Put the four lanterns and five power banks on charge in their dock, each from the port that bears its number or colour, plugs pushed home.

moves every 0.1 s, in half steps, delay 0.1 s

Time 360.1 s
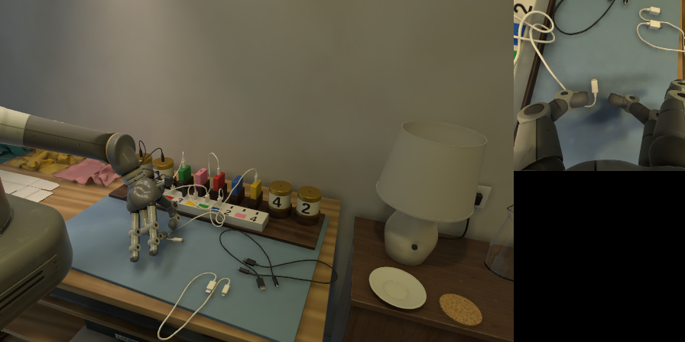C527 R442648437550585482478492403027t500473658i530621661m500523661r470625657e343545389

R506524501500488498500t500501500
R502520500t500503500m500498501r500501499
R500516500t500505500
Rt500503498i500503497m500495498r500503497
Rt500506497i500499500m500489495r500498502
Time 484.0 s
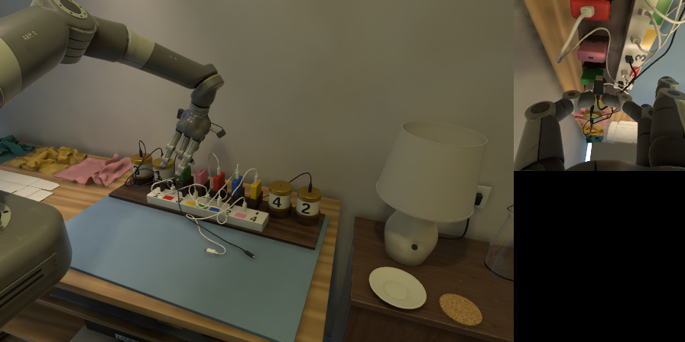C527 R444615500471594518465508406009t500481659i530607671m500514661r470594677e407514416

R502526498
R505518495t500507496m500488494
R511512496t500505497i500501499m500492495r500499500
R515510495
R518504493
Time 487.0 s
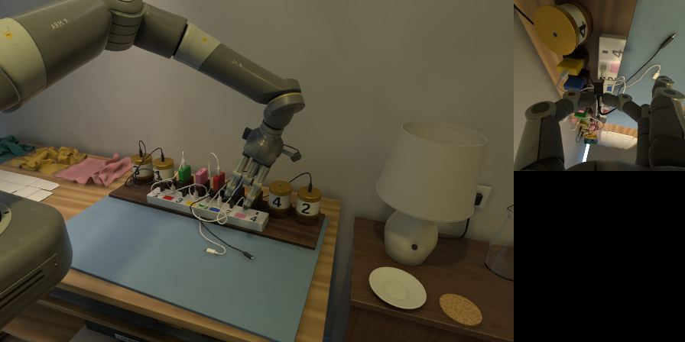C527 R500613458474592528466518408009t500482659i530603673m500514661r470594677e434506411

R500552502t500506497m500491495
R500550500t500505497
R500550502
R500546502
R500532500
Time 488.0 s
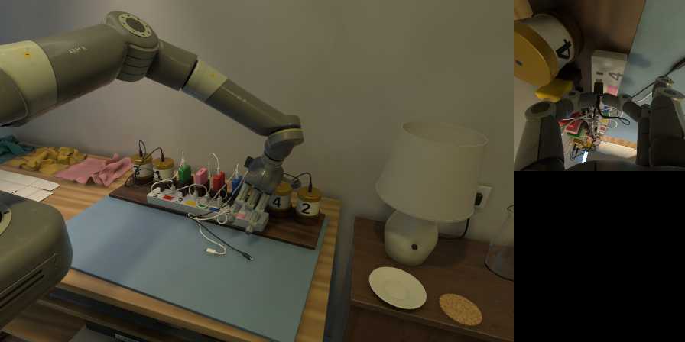C527 R501632458474592529466520408009t500481659i530603673m500514661r470594677e437519413

R500500500
Rt500507496m500488493r500501499
Rt500508496m500487493
hold
hold
hold
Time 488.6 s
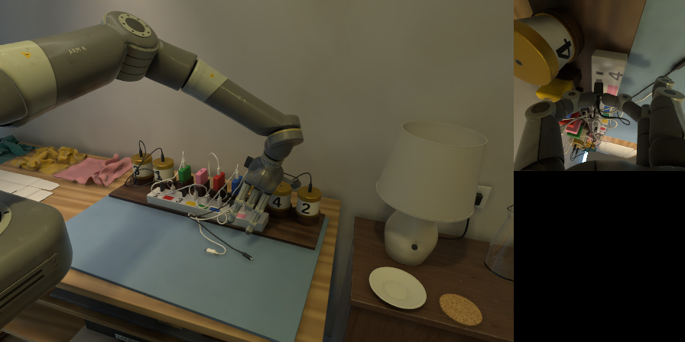C527 R501632459474592529466520408009t500481659i530603673m500513661r470595676e437519413

R506504499503500505500r500499500
R513506496504498509500
R519508493504498511500t500509495m500486492
R517506495503498509500t500508495m500488493
R506506499503498505500
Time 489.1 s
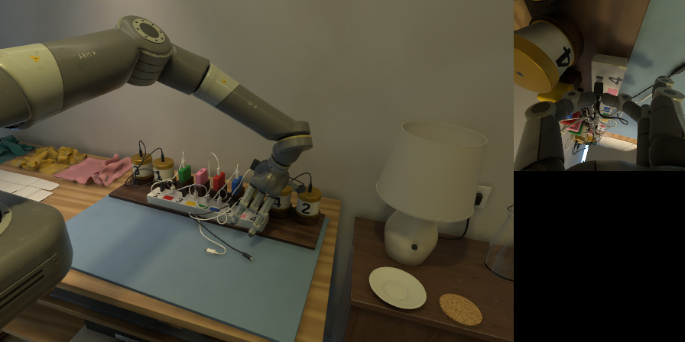C527 R504634458468590531465520408009t500481659i530603673m500513661r470594676e444521411

R498504502
hold
hold
hold
R500502500
R498506500
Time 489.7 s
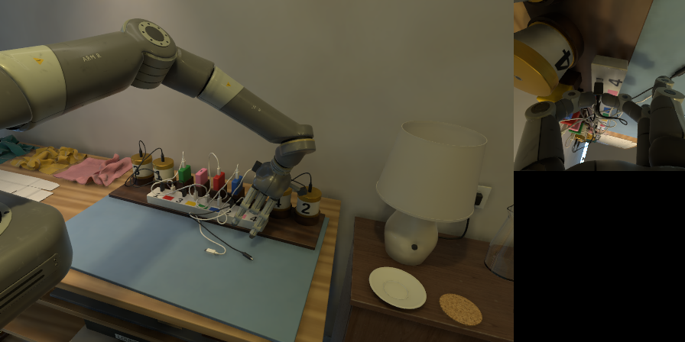C527 R504634458467589532466520408009t500481659i530603673m500513661r470594676e446522411

hold
R496502499
R496504497
hold
R500504498t500509495m500486492
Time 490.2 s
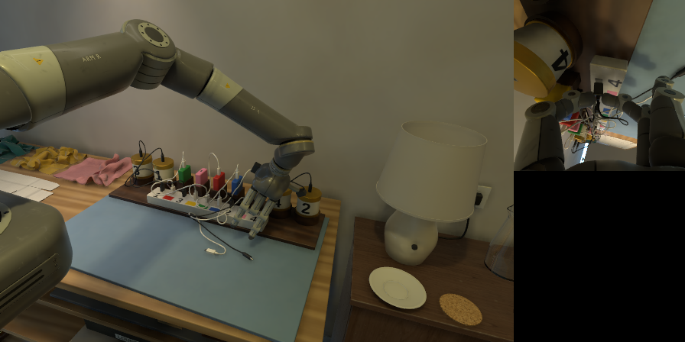C527 R503635458467589532466521408009t500481659i530603673m500514661r470594676e446522411

Rt500510494m500484490
Rt500512493m500482488
Rt500513492m500480487
R498504500498500500500t500515491m500476484
R498506498494504489500t500516490
R500506498490506476500
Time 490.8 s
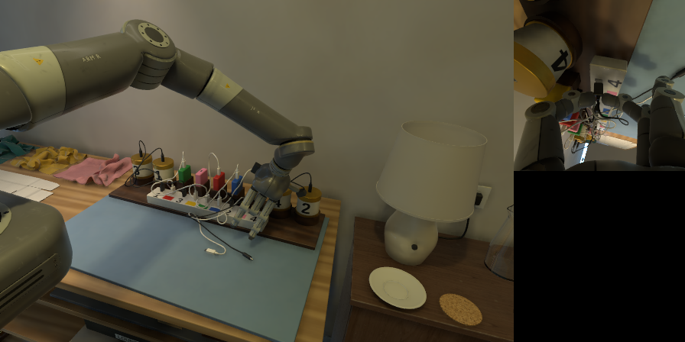C527 R503635458467589532466520408009t500481659i530603673m500514661r470594676e446522411

R500506500488506467500
R500506500486508465500
R504506501484508465500e399528521
R506506501486508467500
R499506504492506478500
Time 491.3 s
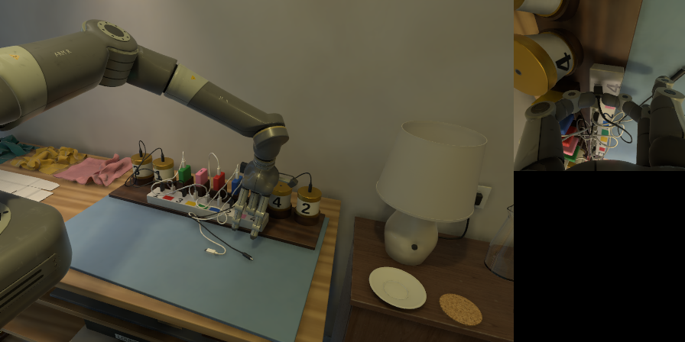C527 R504636457495597523466520408009t500482659i530603673m500514661r470594676e424524417

R497506504
hold
hold
hold
R500512502t500522486m500467475r500501500
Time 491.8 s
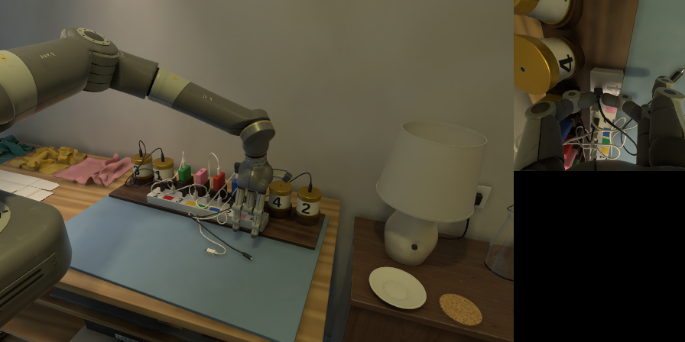C527 R504636458505598520466520408009t500482659i530603673m500514661r470594676e416526417

R500516502t500523484m500465472
R500520502500500500500t500524484m500464471
R500524502502500500500
R500528502t500524483m500464472
R499530504500500500500
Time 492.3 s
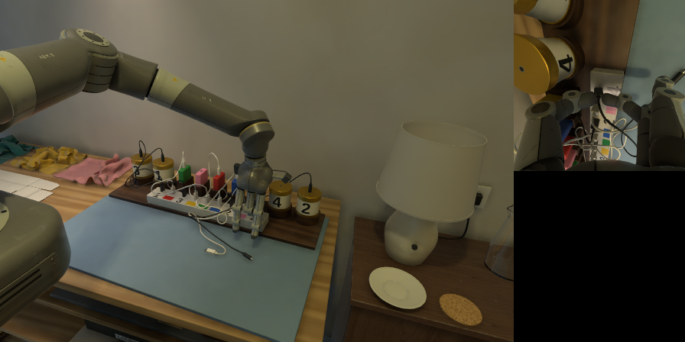C527 R504637458506598521466521409009t500482659i530603673m500514661r470595676e416527417

R499532506
R498534510
R498534510
R496532509
hold
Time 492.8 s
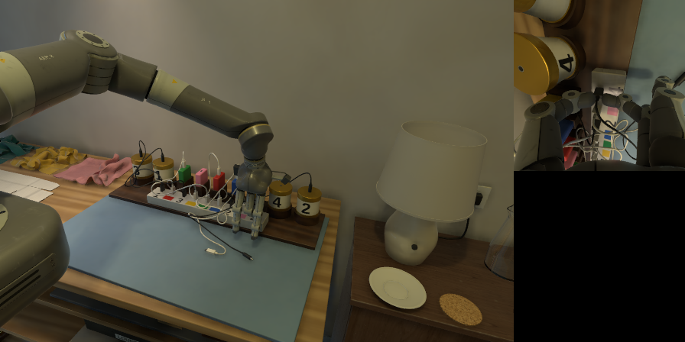C527 R504638459506597522466523409009t500481658i530603673m500514659r470595676e416528417

R498526500m500465475
R502526498
R507528495
hold
hold
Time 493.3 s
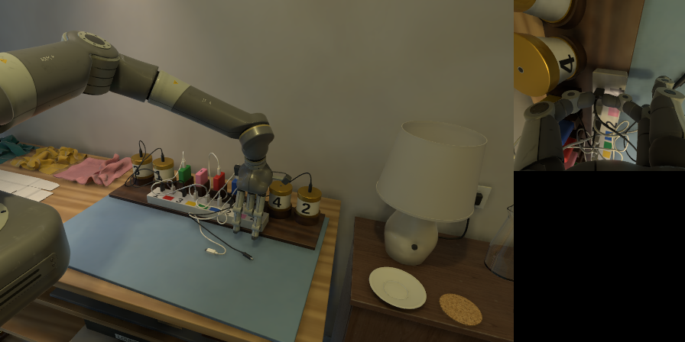C527 R505638459506597522466523409010t500481658i530603673m500514659r470595676e416528417

R502520498t500523485i500504498m500468478r500502499
R503514496t500513492i500513491m500482490r500513493
R502506498t500500498i500519486m500501499r500525485
R502498498t500496499i500514490m500508501r500521487
R511490496t500496499i500508494m500510501r500515489
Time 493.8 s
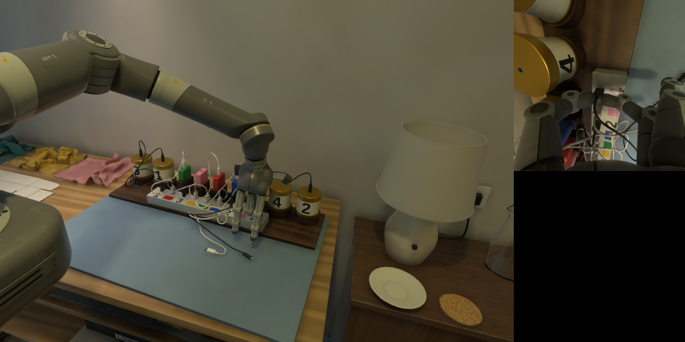C527 R505638459506598521466522409009t500480658i530614666m500513659r470607670e416527417

R522480490t500496500i500506495r500509493
R528474489m500503501
R528470491t500499500i500503497
R519470493
R509472496i500502498
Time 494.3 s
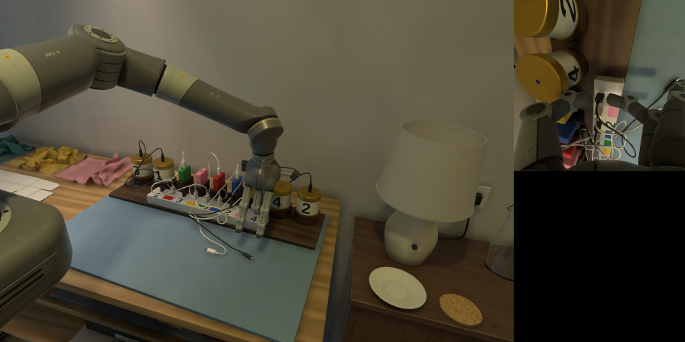C527 R510633457506598521466521409023t500476657i530623659m500522660r470625657e420524417

R502484498i500504496
Ri500504496
hold
Ri500504496
Ri500503497
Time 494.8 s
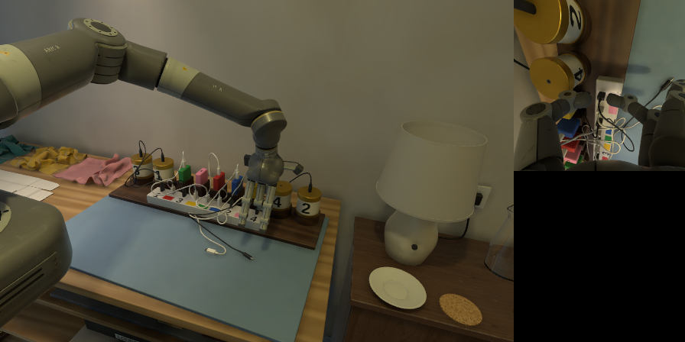C527 R511629456506598521466521408023t500476657i530622660m500522660r470625657e421522417

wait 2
R498484498t500501500i500503497m500498499
R497464493t500504499i500501499m500493497r500497502
R494442489t500501500i500503497m500497499r500499500
R492428486t500504498i500501499m500493497r500496503e477460494
R488418477492504497500t500500501i500505496m500502502r500502498
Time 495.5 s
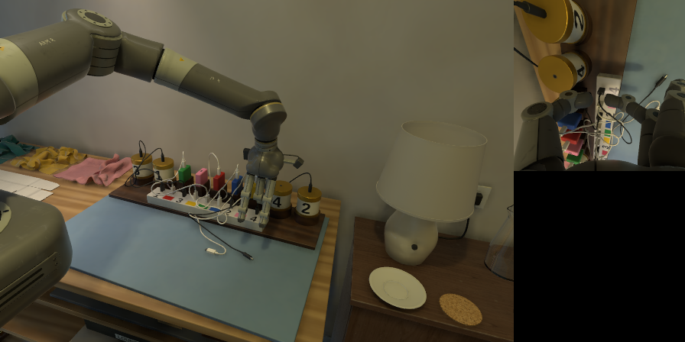C527 R511622455506598521466522409016t500478657i530620661m500517658r470622659e419516416

R478418466485510495500t500500501
R464432449479514492500r500503498
R457458433475516490500i500504496
R453492424472520489500m500501500
R453524424468522486500i500503497e417546499
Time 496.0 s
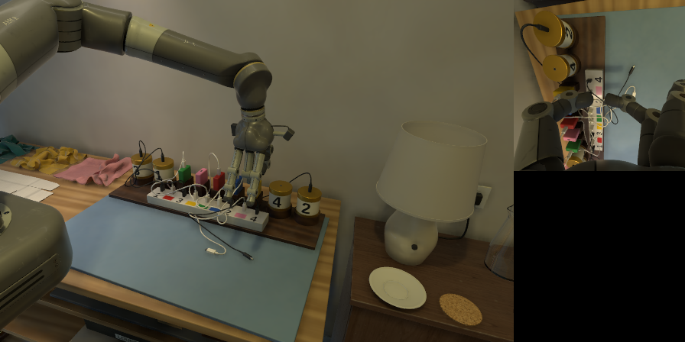C527 R504602443513599507458512410017t500478658i530622659m500519660r470626656e403507414

R460556440468520484500i500504496e430578504
R469580456469520482500
R483596473473520483500
R490600488477516484500i500503497
R495598493480512486500
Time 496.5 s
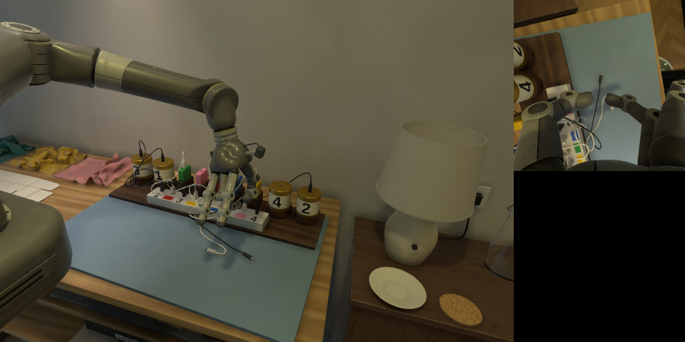C527 R494618428526594476441496419018t500478658i530622660m500520660r470625657e386527414

R495590495486510489500
R497574495e507560497
R499556496i500503497
R498536498
R498520500
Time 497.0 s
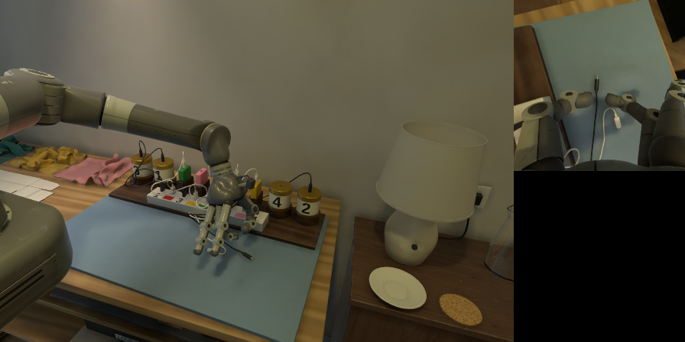C527 R493641426531588464435492425018t500478658i530621661m500520660r470625657e387546414

Ri500503497
hold
R500500500i500503497
Ri500503497
Ri500503497
Ri500503497
Ri500503497
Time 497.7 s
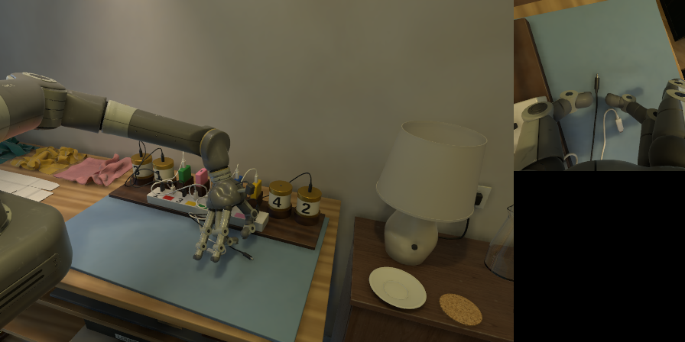C527 R493643426531588465435493424018t500478658i530617664m500520660r470625657e387547413

hold
Ri500505496
Ri500506495
R500502498
R505512495i500505496
R509524494i500505496
R512532492i500505496
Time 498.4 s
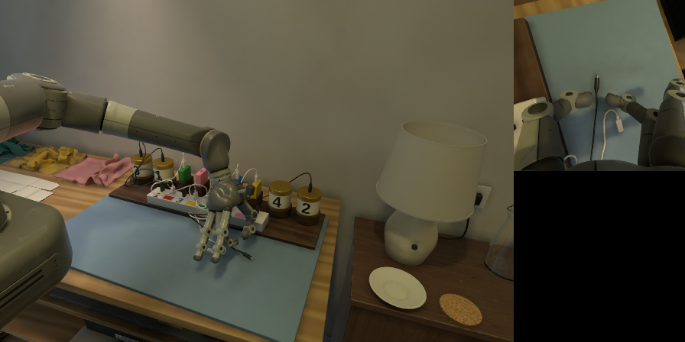C527 R493644425531588465435493424018t500478658i530619662m500520660r470625657e387548414

R511532494i500503497
R507526495
R503520496
R500516498
R500514500
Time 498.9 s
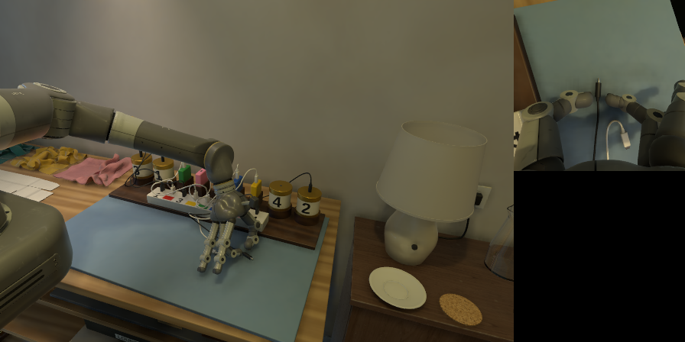C527 R496652424531588464435492424018t500478658i530624658m500520660r470625657e391552413

hold
hold
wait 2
R498502502
hold
hold
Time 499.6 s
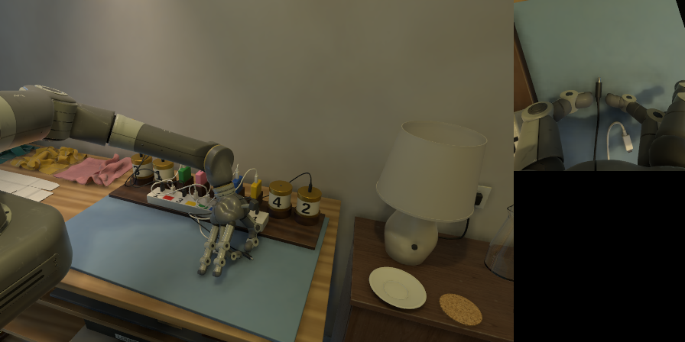C527 R496654424531588465435493424018t500478658i530624657m500520660r470625657e391553413

hold
Rt500505500m500495500
hold
Rm500495500
Rt500504500m500495500
Rm500495500
Rt500503500m500495500
